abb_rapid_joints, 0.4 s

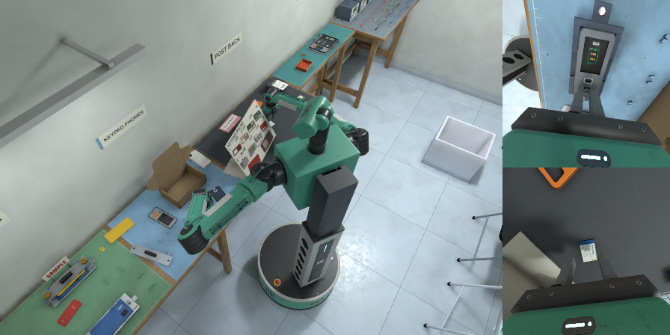R joints 65 12 -64 51 58 -88 16, 751 -125 47, 0 0 -100, 30 -95 0, 45. L joints 90 115 -128 130 -111 55 139, 239 494 35, 7 -12 -99, 86 50 0, 11. Torso joints 731. Base. Camera -702 619 1622, 57 -23 -79, -40 -92 -2
T_ROB_R: MoveAbsJ [64.5,12.0,-64.1,50.6,58.5,-88.5,15.8], vmax, fine, tool0;
T_ROB_R: g_MoveTo 44.6;
T_ROB_L: MoveAbsJ [89.6,114.5,-127.9,129.5,-110.6,55.2,138.9], vmax, fine, tool0;
T_ROB_L: g_MoveTo 11.5;
Set_torso [731.4];
Set_base [0.0,0.0,0.0];

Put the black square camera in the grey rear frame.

T_ROB_L: MoveAbsJ [89.6,114.7,-128.0,129.7,-111.2,55.0,139.2], vmax, fine, tool0;
T_ROB_L: g_MoveTo 26.5;
Set_base [-0.1,0.0,0.0];
